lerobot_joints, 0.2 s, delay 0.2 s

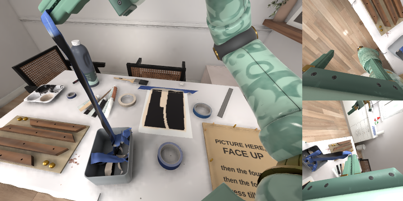R joints 107 31 -40 118 125 -99 -21, 423 -23 1244, 35 76 -55, 40 41 82, 1. L joints 20 136 -6 110 163 -94 38, 386 432 1091, 0 0 -100, 0 -100 0, 110. Torso joints 233. Base. Head -29 44. Camera 184 -39 1271, 63 -35 -69, -48 -88 0
{"right_j1.pos": 107.5, "right_j2.pos": 31.0, "right_j3.pos": -40.4, "right_j4.pos": 118.4, "right_j5.pos": 124.5, "right_j6.pos": -98.9, "right_j7.pos": -20.8, "right_grip.pos": 1, "left_j1.pos": 19.9, "left_j2.pos": 135.8, "left_j3.pos": -5.9, "left_j4.pos": 110.1, "left_j5.pos": 162.7, "left_j6.pos": -94.3, "left_j7.pos": 38.4, "left_grip.pos": 100, "t1.pos": 233.5, "forward.pos": 0.0, "left.pos": 0.0, "turn_left.pos": 0.0, "pan.pos": -28.6, "tilt.pos": 43.8}

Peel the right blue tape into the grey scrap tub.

{"right_j1.pos": 107.5, "right_j2.pos": 31.0, "right_j3.pos": -40.4, "right_j4.pos": 118.4, "right_j5.pos": 124.5, "right_j6.pos": -98.9, "right_j7.pos": -20.8, "right_grip.pos": 0, "left_j1.pos": 19.9, "left_j2.pos": 135.8, "left_j3.pos": -5.9, "left_j4.pos": 110.1, "left_j5.pos": 162.7, "left_j6.pos": -94.3, "left_j7.pos": 38.4, "left_grip.pos": 100, "t1.pos": 233.5, "forward.pos": 0.0, "left.pos": 0.0, "turn_left.pos": 0.0, "pan.pos": -28.6, "tilt.pos": 43.8}
